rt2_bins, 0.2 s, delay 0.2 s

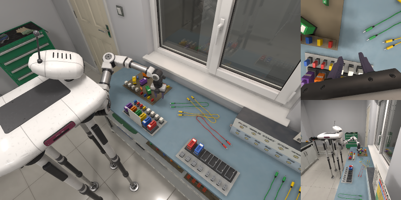R 657 -128 129, 0 -1 -100, 41 -91 1, 44. Base. Camera 6 -773 1127, 43 51 -75, 67 -73 -10

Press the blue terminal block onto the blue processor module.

0 142 172 128 128 128 138 152 128 128 128
